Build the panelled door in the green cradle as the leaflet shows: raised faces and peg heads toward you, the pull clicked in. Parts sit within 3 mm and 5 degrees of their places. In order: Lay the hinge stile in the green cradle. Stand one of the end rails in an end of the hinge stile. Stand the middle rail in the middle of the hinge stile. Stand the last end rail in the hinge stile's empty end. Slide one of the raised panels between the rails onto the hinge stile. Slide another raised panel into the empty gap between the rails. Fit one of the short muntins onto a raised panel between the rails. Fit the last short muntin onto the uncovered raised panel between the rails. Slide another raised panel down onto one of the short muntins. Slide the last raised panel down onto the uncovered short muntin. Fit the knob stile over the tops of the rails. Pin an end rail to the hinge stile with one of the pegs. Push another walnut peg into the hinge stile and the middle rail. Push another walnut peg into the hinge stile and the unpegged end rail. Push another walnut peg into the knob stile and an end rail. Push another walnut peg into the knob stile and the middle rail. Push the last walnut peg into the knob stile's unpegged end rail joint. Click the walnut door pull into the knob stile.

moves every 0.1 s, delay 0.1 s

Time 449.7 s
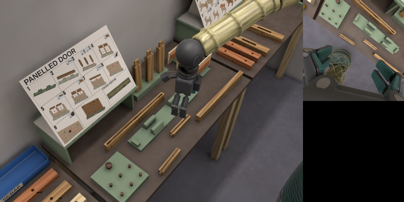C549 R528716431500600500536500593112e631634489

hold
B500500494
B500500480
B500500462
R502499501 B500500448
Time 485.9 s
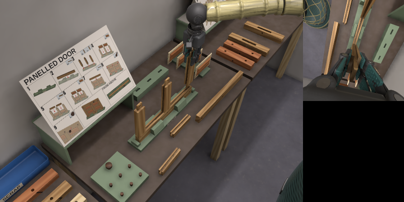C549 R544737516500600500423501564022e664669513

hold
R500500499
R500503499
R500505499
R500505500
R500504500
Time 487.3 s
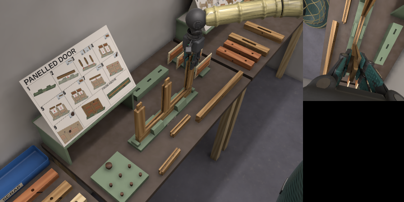C549 R544743516501600500423501564022e664670514

R500505499
R500505499
R500505499
R500504499
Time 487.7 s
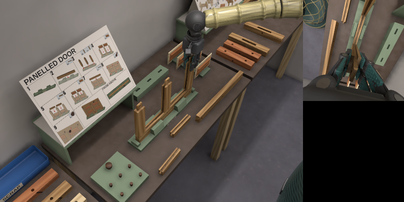C549 R544746516501600500423501564022e663671514

hold
hold
R500499500
hold
R500499499
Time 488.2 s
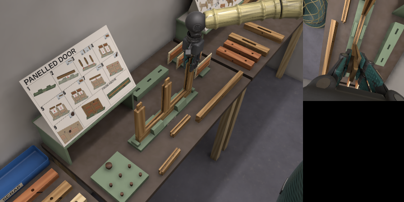C549 R544746516500600500423500564022e663671514

hold
R499500499500500500512
hold
hold
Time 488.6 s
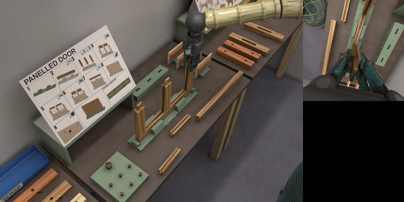C549 R544746516501600500423501564025e663671514

hold
R500499499
R501490499
R501478500
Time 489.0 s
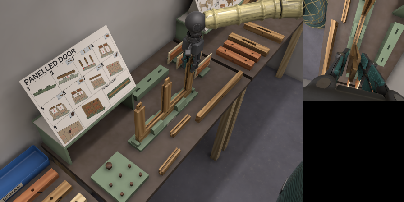C549 R544746516500600500423501564034e664670514

R501463500
R500452500e503485493
R505456509e507491496
R513470523501500500500e513497499
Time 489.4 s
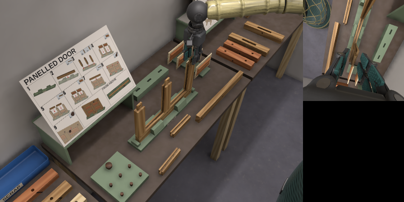C549 R545729517500600500423500564034e666665512

R520494535e518507504
R523517540501500501500e520516508
R523531541e520520509
R522532540e518521509
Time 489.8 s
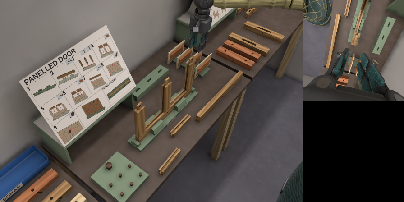C549 R552728530499600501423499564034e672668513

R522532539e517521508
R522534539501500501500
R520538535
R518543530
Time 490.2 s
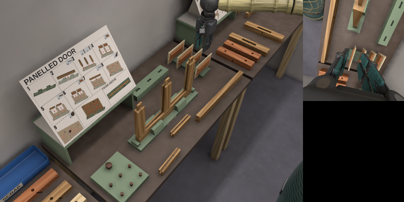C549 R561742548498600501423498564034e679677517

R511546522e506520506
R506547513e502520506
R503539506e499516505
R501527502501500501500
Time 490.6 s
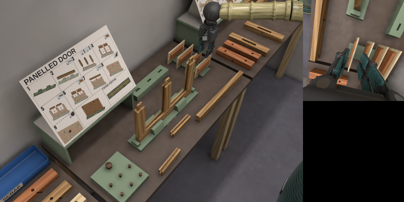C549 R567762558498600501423498563034e681686520

R499514500
R500506499
hold
hold
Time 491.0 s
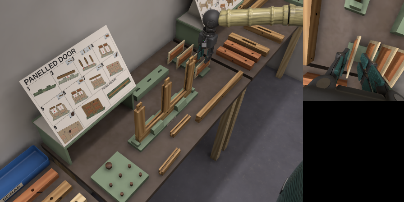C549 R567771559497600502423497564034e681689521

hold
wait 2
R499499498
hold
hold
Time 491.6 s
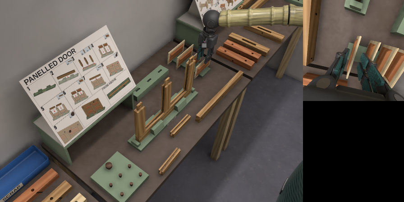C549 R567771559497600502423497564034e681689521

R499500499
hold
hold
R500505500
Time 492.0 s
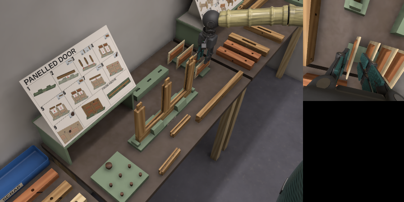C549 R567771558497600502423497564034e681689521

R500512501
R499514501501500499500
R499511500
R500506499
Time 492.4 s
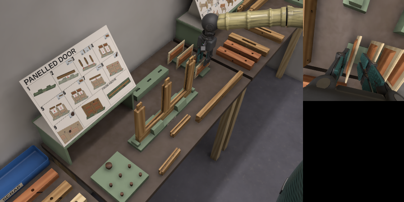C549 R567776559498600502423497563034e680690521

R500502499
R500501500
hold
hold
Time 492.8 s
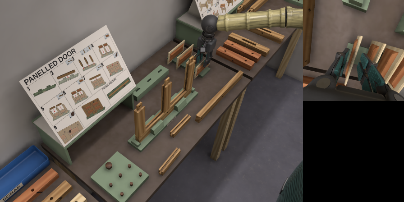C549 R567777559498600503423497563034e679690521

hold
R500499499500500500466
hold
hold
hold
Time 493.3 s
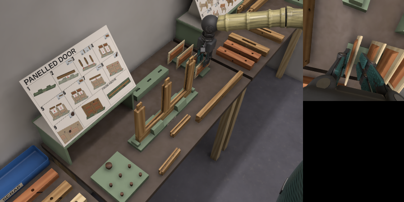C549 R567777559498600502423497563008e680690521

hold
hold
R499495499
R499482499
R498468498e503493498
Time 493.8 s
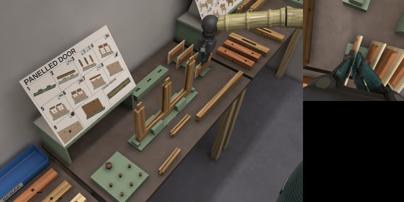C549 R567777559498600502423497564006e680690521

R495459494
R489459488
R477460479500500499500
R468463470e475479494
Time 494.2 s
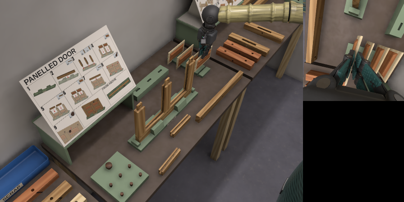C549 R563759556498600502423497563006e677682519

R462466465501500498500e470480493
R460469462e466479492
R459471461e465479490
R460471461500500499500e465479488
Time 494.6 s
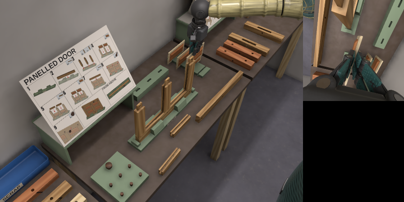C549 R547745540500600503423498564006e663673515

R462470460e465480487
R463470458e467480486
R465470456501500500500e468480485
R467470455501500499500e468480483
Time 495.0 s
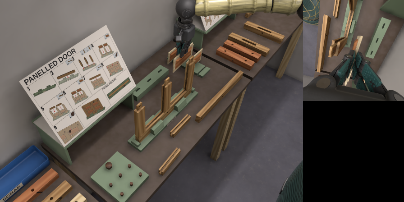C549 R532734525501600503423499564006e652666511

R469471454e469480481
R470471452500500499500e470481480
R473471452e471481479
R474471450e473481478
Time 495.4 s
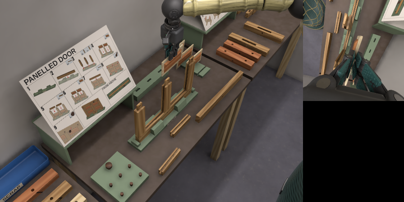C549 R519721505503600505423499564006e638658503

R476471449500500499500e473481477
R478471449501500499500e473482476
R478471448e474483475
R478476449500500499500e474485474
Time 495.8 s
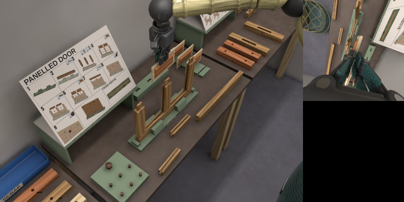C549 R508709483504600505423499564006e626649492

R479490452500500499500e474490477
R482506461
R490517478
R498518493
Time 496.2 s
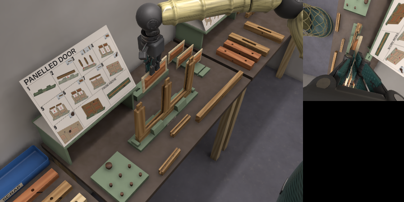C549 R499705461505600506423500563006e614645482

R501512500
hold
R500501499
hold
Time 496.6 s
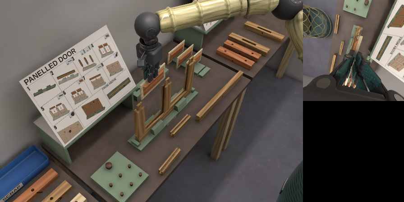C549 R498710461505600506423500564006e614646483

hold
hold
hold
hold
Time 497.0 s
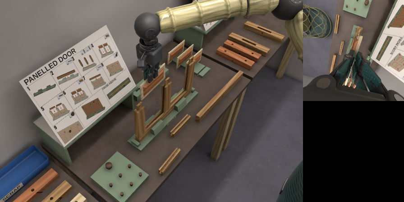C549 R499710461505600506423500563006e614646483

R500500500
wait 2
R501503500
R502508500
R501512500
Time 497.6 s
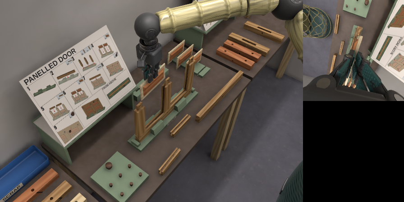C549 R499711461505600506423500563006e614646483

R500513500e498507505
R500513500
R501514501
R501512500
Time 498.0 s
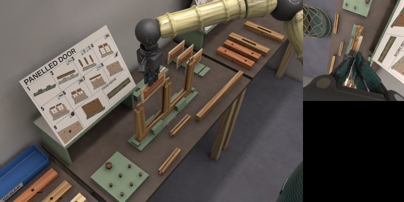C549 R499717461505600506423500564006e614649485

R500509499
R499505498
R498502498
R500501499499500501500
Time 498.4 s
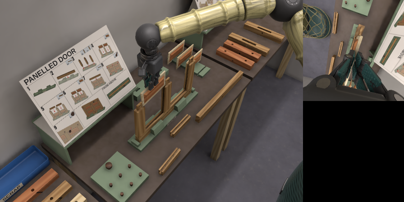C549 R499721461505600506423500564006e613649485

R502502501497500502500
R503502503496500503500
R502503503496500503500
R501502501
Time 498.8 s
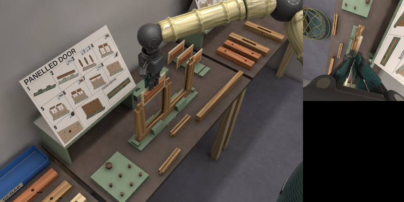C549 R500722462501600501423500564006e616651488

hold
hold
R500512500e499506504
R501526501e497511506
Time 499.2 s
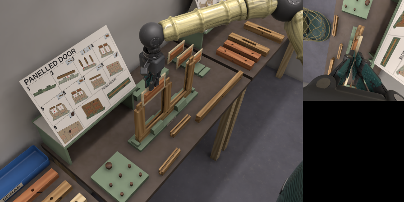C549 R500722462501600500423500564006e616651489

R500535501e496513507
R500535499e495513506
R500536499e494513506
R500537500e494514506
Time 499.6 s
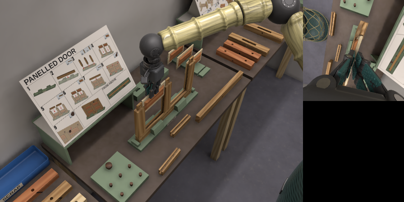C549 R500736462501600500423501564006e615657492

R500537500e494514505
R500536500e494514505
R500534499e493513504
R501532499e494512504
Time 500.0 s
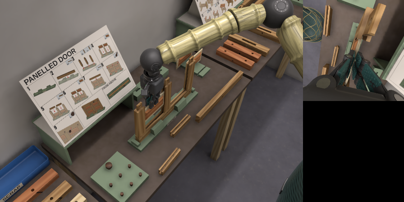C549 R500754462501600500423501564006e611664494

R500523499e496510503
R500514500
R500509500
R500508499
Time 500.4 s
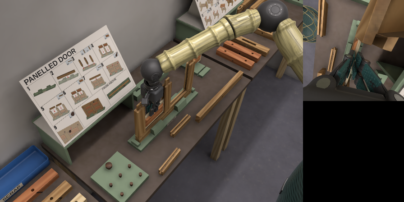C549 R500763462501600500423501564006e609667495

hold
hold
hold
hold
R500501500500499500528
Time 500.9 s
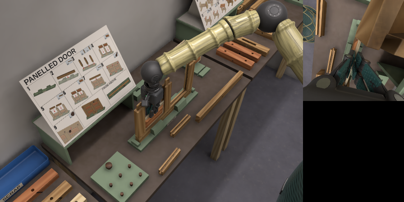C549 R500765462501600500423500564006e609668495

hold
hold
hold
hold
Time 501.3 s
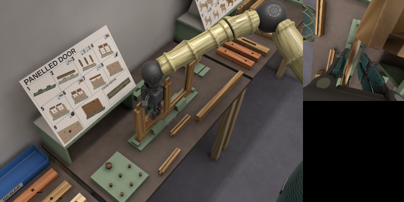C549 R500765462501600500422500563035e609668495

hold
R500491500
R500477500
R500460499e508484496
R500446499e511481495
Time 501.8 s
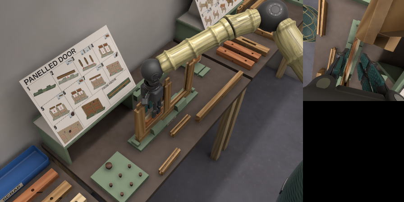C549 R500761462501600500422500563035e610666495

R502440503500501500500e514479495
R506440510e517479496
R512449523e523484502
R521465538e530492510
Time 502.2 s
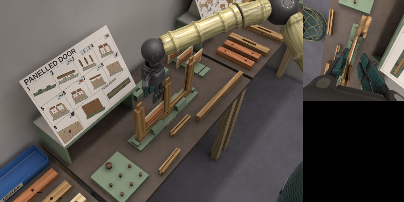C549 R501736464500600500423500563035e616657493

R527481549e534500517
R529493555501500500500e536506520
R529499555e535509519
R530500554e534510518
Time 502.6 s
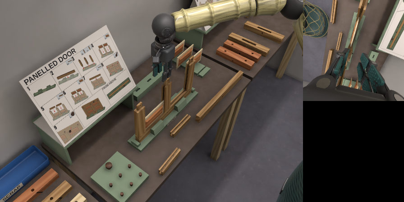C549 R513726487500600501423499563035e635657501

R530499554e533510516
R530500555e532511515
R530500555501500500500e531511513
R529500554501500501500e529510511
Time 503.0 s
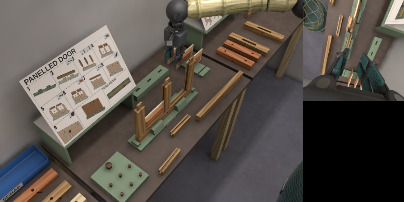C549 R525726508500600501423499563035e645661507

R529499554e527511510
R530499554e525511509
R530499554e522511508
R530500554e520513508
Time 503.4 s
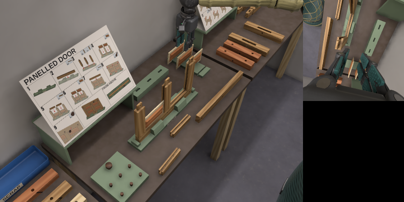C549 R539726535498600501423498563035e660667512

R529502554501500500500
R529506554
R525517548501500500500
R519535537e509521509
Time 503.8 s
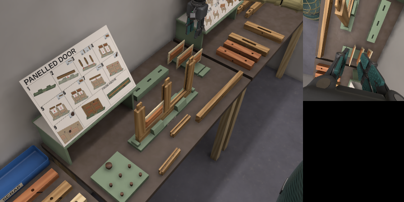C549 R551727556498600501423498563035e666671515

R511551524501500500500e506525510
R503559512e503523508
R499560503e499521507
R498559499e498522507
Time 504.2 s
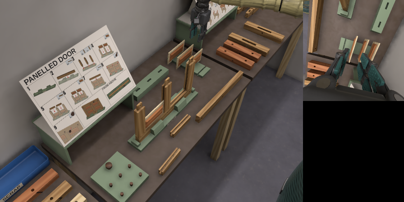C549 R556750569498600501423497563035e667683519

R498550498
R499536499
R499520499
R499509498
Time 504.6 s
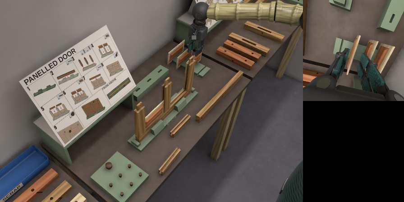C549 R556769569498600502423497563035e666689521

R499502499
hold
hold
hold
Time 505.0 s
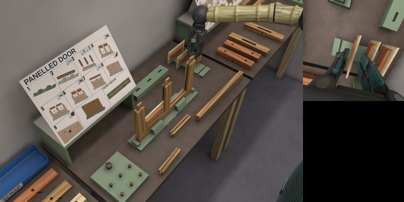C549 R556771569498600502423497563035e666689521

hold
hold
R499499499
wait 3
R499507499
R499514498
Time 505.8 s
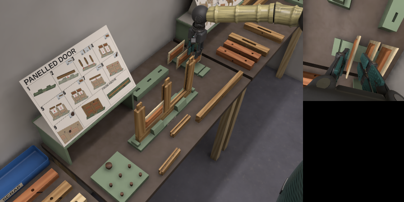C549 R555771568498600502423497563035e665689521

R499515499
R500510500500501501500
R500505499
R500502499
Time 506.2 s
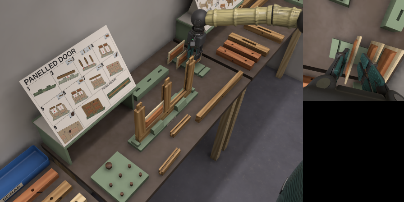C549 R555777568497600502423497564035e665691521

hold
hold
hold
R500499499500500500466
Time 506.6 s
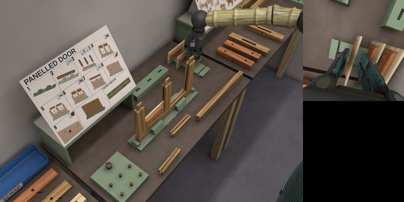C549 R555777568497600502423496564035e665691521

hold
hold
hold
hold
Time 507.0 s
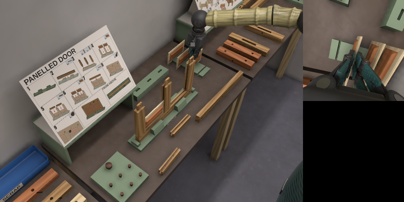C549 R555777568497600502423497564006e665691521

hold
R500497499
R500486499e502498500
R500473499e503492498
R499463498e503488497
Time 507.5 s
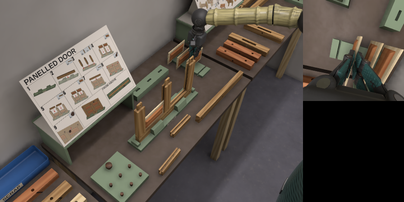C549 R555773568497600502423497564006e666690521

R497458496e501486496
R494458493e498486496
R490460488
R484458481499500500500
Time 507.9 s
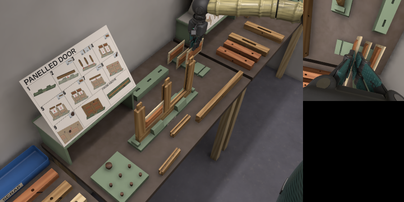C549 R554756566497600502423496564006e667685520

R478457474
R473460467499499500500e482481492
R471463463e481483492
R473466460498500500500e482483491
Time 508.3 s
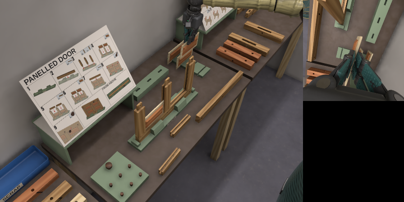C549 R542737552497600501423497563006e659674515

R475466458e484482490
R479466455498500500500e488482490
R483467453
R488468451498500501500
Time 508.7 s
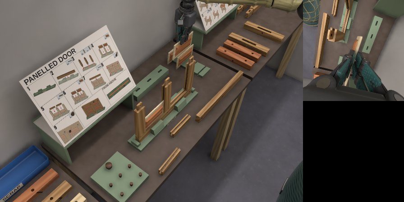C549 R534724536496600498423498564006e654668512

R492468450
R495469449498499500500e499484491
R495471449e498485491
R495476451498500500500e497485491
